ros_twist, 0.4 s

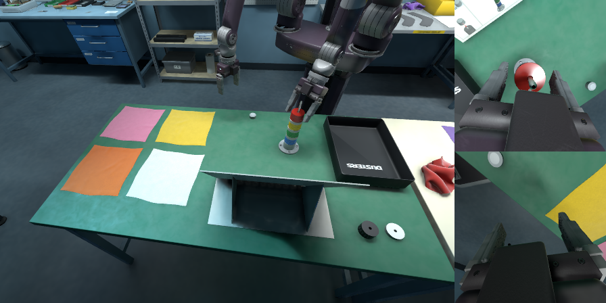R 444 -219 963, 1 0 -100, 100 1 1, 94. L 433 146 993, 47 -5 -88, -11 -99 0, 74. Base. Camera 1045 413 1503, -44 -49 -76, -71 70 -4

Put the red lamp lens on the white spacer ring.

right_twist: {linear: {x: -0.001, y: 0.000, z: 0.000}, angular: {x: 0.00, y: 0.00, z: 0.00}}
right_gripper: {position: 0.094}
left_twist: {linear: {x: -0.105, y: 0.022, z: 0.007}, angular: {x: 0.00, y: 0.00, z: 0.02}}
left_gripper: {position: 0.074}
cmd_vel: {linear: {x: 0.000, y: 0.000}, angular: {z: 0.000}}
